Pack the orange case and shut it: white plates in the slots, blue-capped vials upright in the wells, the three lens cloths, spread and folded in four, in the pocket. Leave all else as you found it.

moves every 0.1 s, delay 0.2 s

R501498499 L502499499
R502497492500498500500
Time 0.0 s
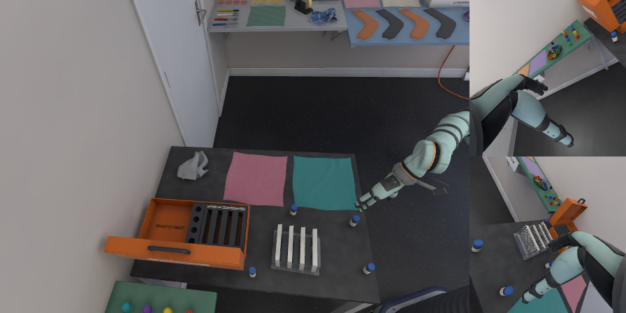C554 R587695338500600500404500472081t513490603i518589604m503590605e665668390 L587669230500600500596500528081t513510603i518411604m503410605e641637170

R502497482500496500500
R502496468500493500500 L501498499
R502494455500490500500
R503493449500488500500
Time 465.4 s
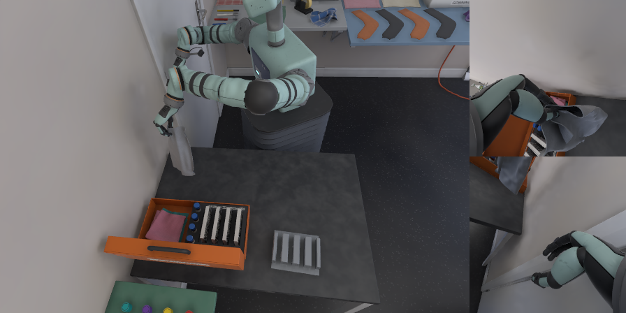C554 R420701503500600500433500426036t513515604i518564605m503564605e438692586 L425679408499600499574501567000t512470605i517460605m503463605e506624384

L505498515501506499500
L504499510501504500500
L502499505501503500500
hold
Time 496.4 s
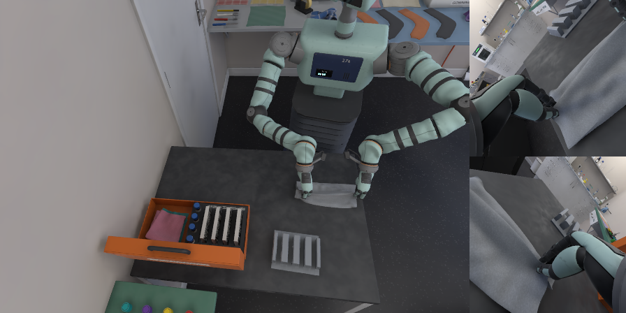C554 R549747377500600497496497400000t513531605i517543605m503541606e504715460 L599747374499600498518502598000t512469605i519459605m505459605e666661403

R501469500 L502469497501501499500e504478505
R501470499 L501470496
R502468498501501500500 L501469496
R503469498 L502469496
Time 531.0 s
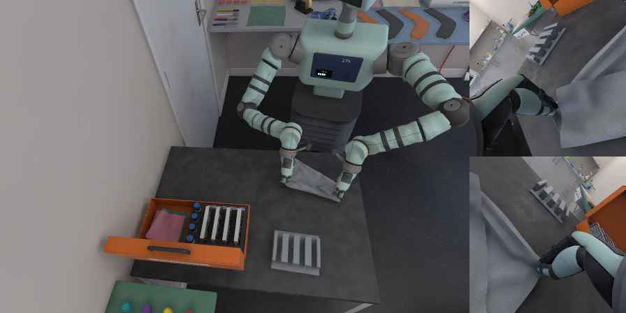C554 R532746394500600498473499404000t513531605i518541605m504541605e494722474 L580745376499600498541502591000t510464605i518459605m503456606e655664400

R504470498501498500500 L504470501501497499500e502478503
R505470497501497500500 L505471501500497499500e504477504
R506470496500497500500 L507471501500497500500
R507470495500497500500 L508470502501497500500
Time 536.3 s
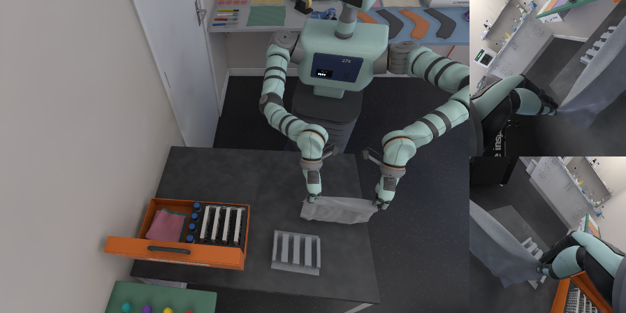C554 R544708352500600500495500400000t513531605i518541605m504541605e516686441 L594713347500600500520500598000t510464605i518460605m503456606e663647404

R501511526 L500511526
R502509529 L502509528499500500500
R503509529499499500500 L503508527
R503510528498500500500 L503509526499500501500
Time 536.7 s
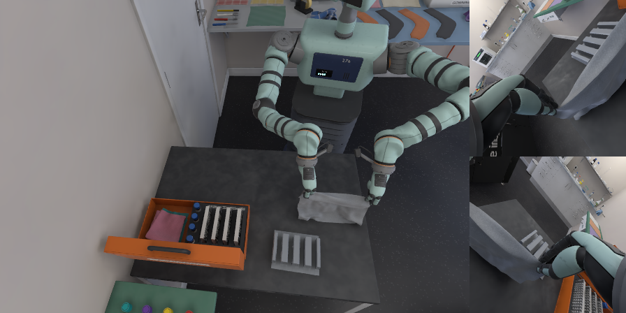C554 R543714361500600499495499400000t513531605i518541605m504541605e512694445 L594719355500600499520501598000t510464605i518460605m503456606e663647405

R503511528499500499500 L502510525498500500500
R503512527499500499500e488517515 L502511524498500500500
R502514526498500500500 L502512523498500501500
R502516525497500500500 L502514522497500501500
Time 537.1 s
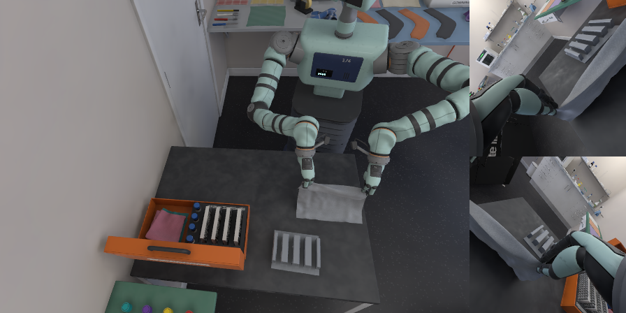C554 R545720374501600496495496400000t513531605i518541605m504541605e504706453 L596724367499600496520504598000t510464605i518460605m503456606e667649405

R503517524497500500500 L502515522497500500500
R503518523498500500500 L502515521497500500500
R502518523498500500500 L502516520497500500500
R502518523497500500500 L502516519497500500500
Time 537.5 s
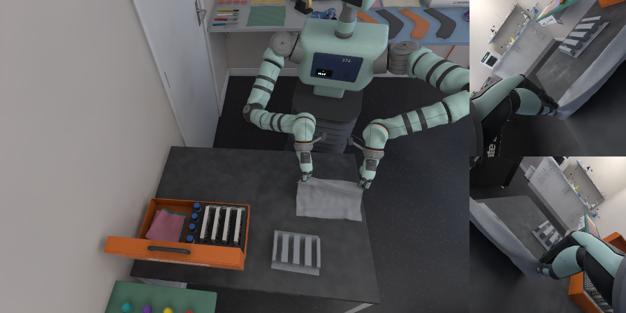C554 R546728384500600491495491400000t513531605i518541605m504541605e501715462 L597731376498600491520509598000t509464605i518460605m503456606e668653404

R502519522497500500500 L502516519497500501500e495511496
R502520522497500500500 L502516519497500501500e494512496
R502520521497500500500 L502516518497500500500
R503519521497500500500 L501516518497500500500
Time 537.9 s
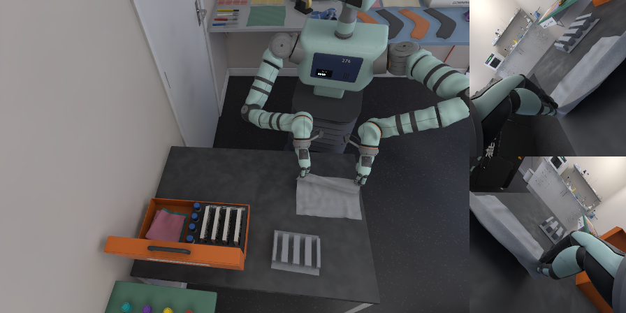C554 R547737393500599486495486401000t513531605i518541605m504541605e498723471 L598739384497599486520514597000t509464605i518460605m503456606e666659403

R502520521498500501500 L502517518
R502519519 L502515516499500500500
R502516515 L501513513
R502511512 L501509509
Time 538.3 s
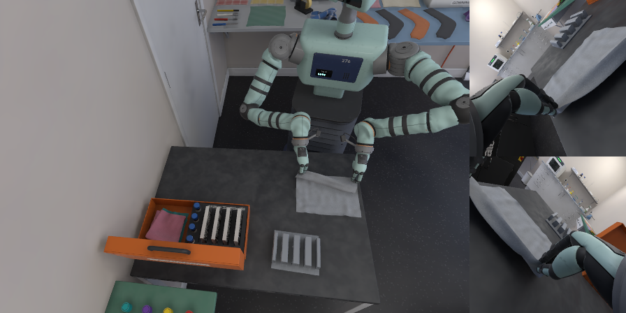C554 R548746402499599483495483402000t513531605i518541605m504541605e497729480 L598746391497599483520517597000t509464605i518460605m503456606e664666402

R501507509 L501505507
R500503504 L501502505
R500500502 L500500502
R500499501e497496500
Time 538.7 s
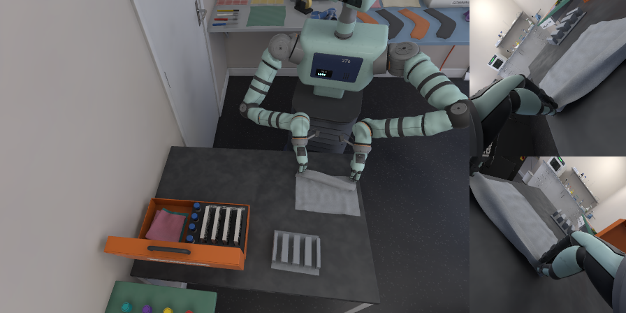C554 R549750405499599483495483402000t513531605i518541605m504541605e497730484 L599750394497599484520517597000t509464605i518460605m503456606e663670401

hold
hold
hold
hold
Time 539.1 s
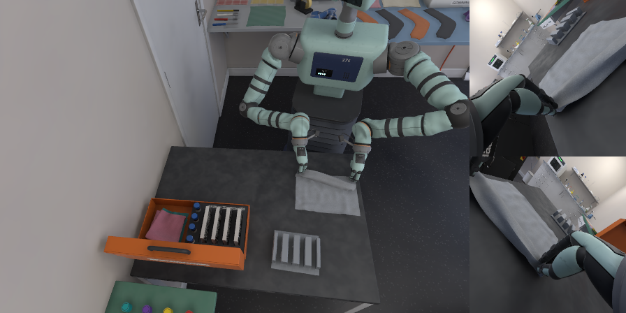C554 R549750405499599483495483402000t513531605i518541605m504541605e496729484 L599750394497599483520517597000t509464605i518460605m503456606e663670402

hold
R500498500
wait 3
Rt502519492i499489495m500496497 Lt505478491i499511495m500506496
Rt501506497i500502499m500506500 Lt504494497i500497500m500497498
R501499501501500500500t500491500i500515501m500517501 L500498502501500500500t504511500i501485501m500489499
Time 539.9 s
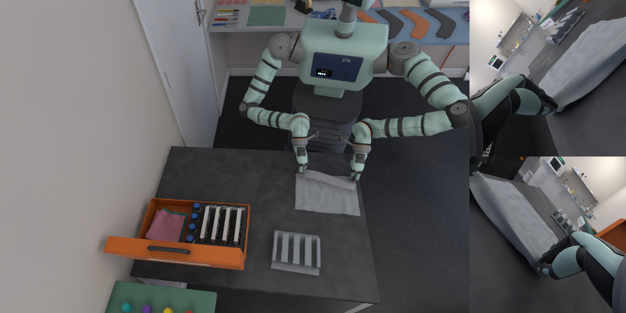C554 R549750405499599483495483401000t513531605i518541605m504541605e496729484 L599750394497599484520517597000t508463605i517460605m503456606e663670402

R501499501502500500500t500486500i500519500m500520501 L500498502502500500500t505519500i502480501m501485500
R500497502t500483501i500518500m500517501 Lt506522499i501480500m501485500
R500496502501500499500t500490500i500510500m500508500 L500497501501500500500t502514499m500491500
R500496502502500499500t500496500m500502500 L500496502502500500500t500505500i500496500m500497500
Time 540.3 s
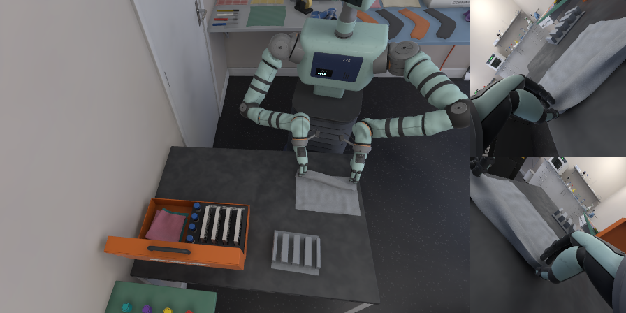C554 R549750405499599485495485401026t513521605i518558605m504560605e496729483 L599750394497599485520515597024t512478605i518442606m503442605e663669402

R500495501502500500500 L500495502502500499500
R500494501 L501494501i500501500
R500494502501500500500i500499500 L501494501501500500500
R500494502502500500500 L500494502502500500500
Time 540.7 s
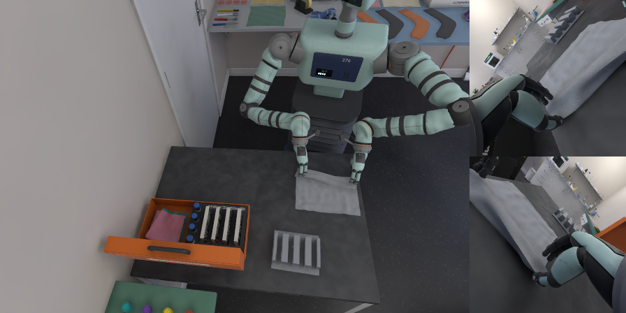C554 R549748406500599488495488401033t513516605i518562605m504562605e497729482 L599748394498599488520513597033t513483605i518438606m503438605e664667402

R501495501 L500495502
R500496501 L500496501
R500497501 L500496501
hold
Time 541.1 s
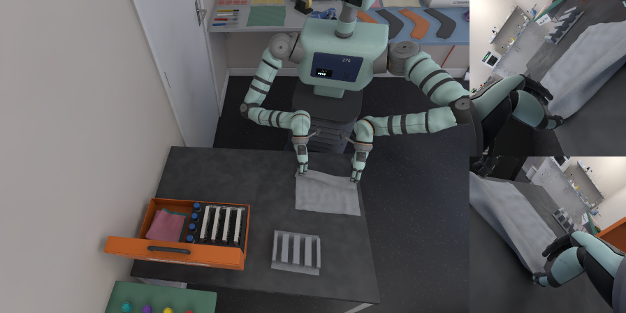C554 R549747406500599489495489401033t513516605i518561605m504562605e497729481 L599747395498599489520511597032t513483605i518438605m503438605e664666402

hold
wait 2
R500491498501500500500 L500492498501500500500
R499484493502501500500 L499484494502500499500
R498481484503501500500 L498481486503500499500e503479502
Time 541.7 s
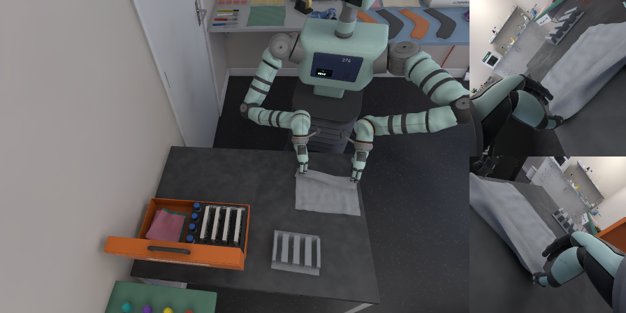C554 R549746406500599490495490401033t513516605i518561605m504562605e498728480 L599746395498599490520510597032t513483605i518438605m503438605e665664402

R497481476503502500500 L497482478503499500500
R496487469502502500500 L497488473502499500500
R496495466502501500500 L497495470502500500500
R496499465501501500500 L497498469502500500500
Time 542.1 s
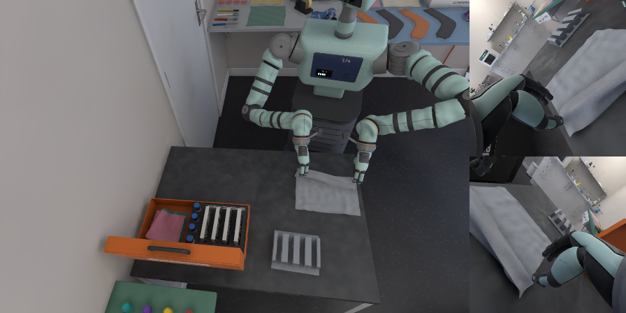C554 R548739397500600494493494400033t513516605i518561605m504562605e501724470 L598739387499600494519506598032t513483605i518438605m503438605e666658403

R495501465501502500500e507482480 L497500470501499500500
R495504466 L497503471
R495507469500502500500 L497508472501499499500
R497514476 L497514478
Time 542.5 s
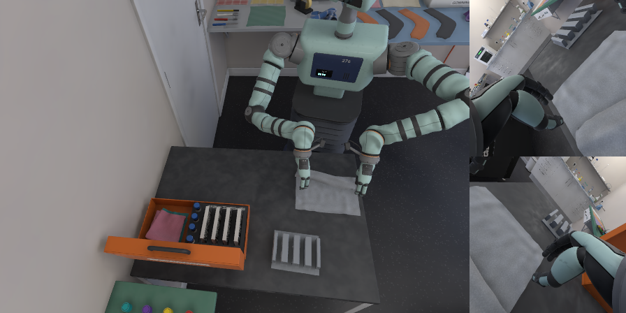C554 R546740381500600498491498400033t513516605i518561605m504562605e504717461 L596739373499600497519503598032t513483605i518438605m503438605e665658403

R498518484499501500500 L498518485
R498516491 L499516492e493512497
R499512495499501500500 L500511496e494508498
L500505499
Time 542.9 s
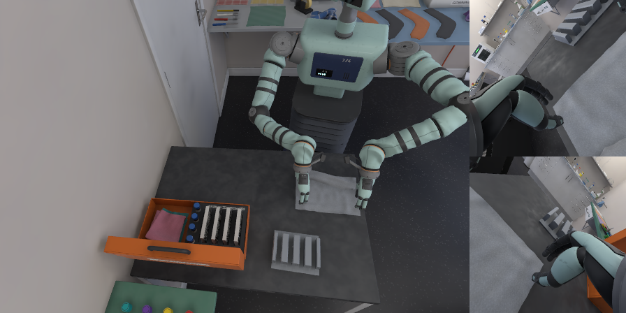C554 R545746371500600499489499401033t513516605i518561605m504562605e508715458 L595746364501600498518501598032t513483605i518438605m503438605e661663401

R500500501
hold
hold
R499503501 L500503501
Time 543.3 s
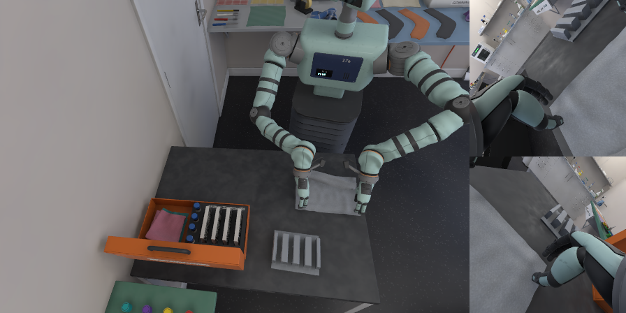C554 R545749370500600498488498401033t513516605i518561605m504562605e508715458 L595749363500600498518502598032t513483605i518438605m503438605e661664401

R500507501 L500507501
R500509501 L499508501
R500508502 L499508501
R500504502
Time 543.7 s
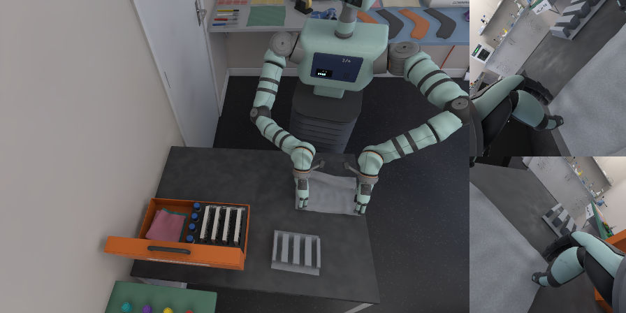C554 R545752370500600498488498401033t513516605i518561605m504562605e509716458 L595751363500600498518502598032t513483605i518438605m503438605e660666401

hold
L500498501
Rt500501500
R500499501
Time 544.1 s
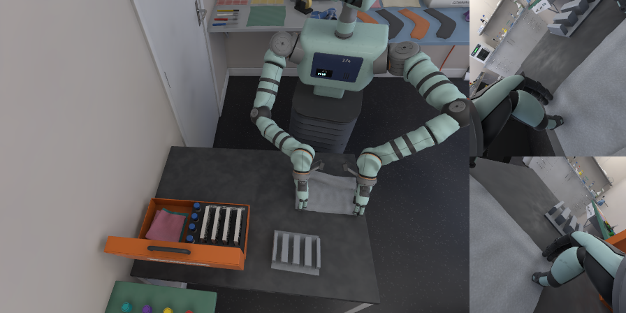C554 R545754370500600498488498401033t513517605i518561605m504562605e509717459 L595753363500600498518502598032t513483605i518438605m503438605e660667401

R500500501 L500499501
R500501501 L500500501
L500500501
L500500501
R500502501
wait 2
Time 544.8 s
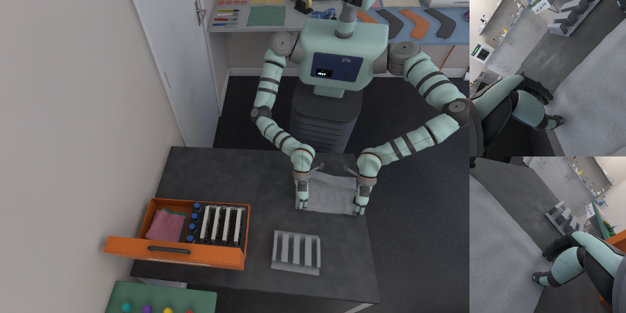C554 R545754370500600498488498401032t512517604i518561605m504562605e509717459 L595754363500600498518502598032t513483605i518438605m503438605e660668401

Rt501505500i500495500m500495500 L500501501t500494500i500505500m500505500
hold
Ri500494500m500495500 Li500505500m500505500
R499501500t500505500i500494500m500495500 Lt500494500i500505500m500505500
Ri500494500m500495500 Lt500495500i500505500m500505500
R500502500t500505500i500494500m500495500 Lt500495500i500505500m500505500
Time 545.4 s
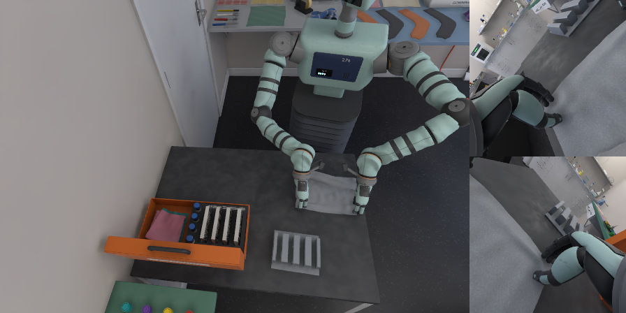C554 R545754370500600498488498401024t513520605i518556606m504557605e509717458 L595754363500600498518502598023t512478605i518443605m503444605e660668401

Rt500505500i500494500m500495500 L500500500t501494500i500505500m500505500
Ri500494500m500495500 Lt501494500i500505500m500505500
R500501501t500505500i500494500m500495500 L500501500t500494500i500505500m500505500
Rt500505500i500493500m500495500 Lt500493500i500506500m500506500
